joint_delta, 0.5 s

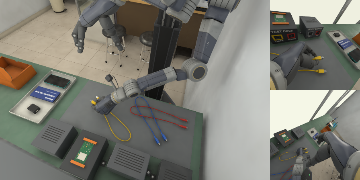R joints -63 90 55 84 -110 -99 41, 487 -125 440, 2 5 -100, 36 -93 -4, 96, tips 15 -12 123, 21 106 124, 4 106 125, -13 107 122, -28 104 102. L joints -13 34 -51 54 41 -26 51, 465 -234 49, -26 -72 -65, -97 21 15, 1, tips 15 -35 124, 16 -58 126, 6 -45 63, -10 -43 56, -22 -42 51. Torso joints 653. Base. Camera 802 85 706, -59 -18 -78, -33 94 3

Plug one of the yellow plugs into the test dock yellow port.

L480467593546348398760499t501488496i501512496m500500501r500500499l500500500 B500500500
